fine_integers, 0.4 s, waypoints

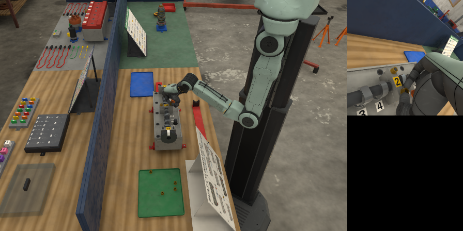R 93 -458 186, -8 -1 -100, -23 -97 3, 3, tips 22 39 129, 24 69 130, 8 53 76, -14 52 67. Base. Camera 1145 248 1247, -62 -41 -67, -56 83 2
9295,-45822,18627,30978,-3645,-1172,314,2191,3922,12855,2440,6947,13039,845,5345,7615,-1364,5191,6717,0,0,0

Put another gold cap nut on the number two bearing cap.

8473,-45638,18757,31169,-3631,-48,894,2194,3492,12854,2340,7247,13039,846,5298,7641,-1361,5104,6712,7,0,7
